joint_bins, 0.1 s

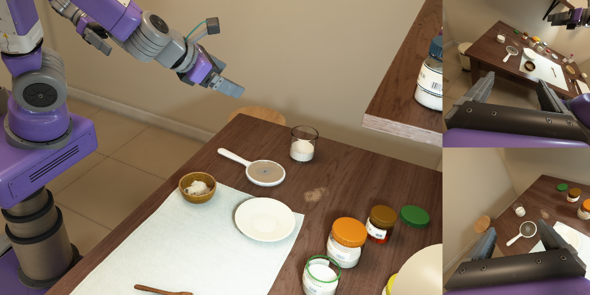R joints 40 -20 -29 133 76 23 77, 243 -535 336, 73 -38 -57, -57 -80 -20, 86. L joints -4 28 12 125 68 40 59, 359 -98 282, -4 -89 -45, -97 -8 24, 89. Torso joints 204. Camera -473 -918 717, 72 40 -57, 49 -87 2

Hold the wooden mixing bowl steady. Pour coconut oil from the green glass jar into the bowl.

131 136 124 122 130 125 131 233 121 136 134 127 138 115 121 198 128
